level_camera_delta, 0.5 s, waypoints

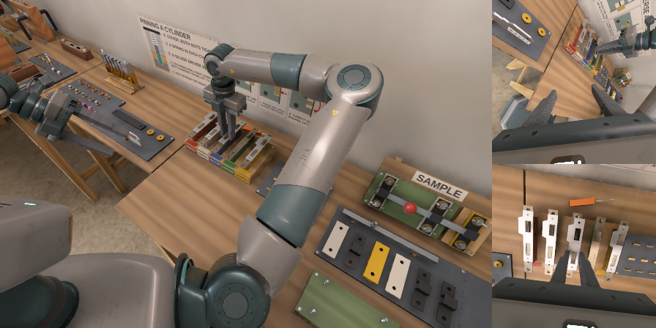R -67 592 608, 0 100 0, 82 0 -57, 23. L -366 494 474, 70 71 7, 71 -70 6, 88. Base. Camera 1537, -1 78 63, 100 1 0

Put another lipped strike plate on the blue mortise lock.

R495512503501500501496 L500500499 B500500500
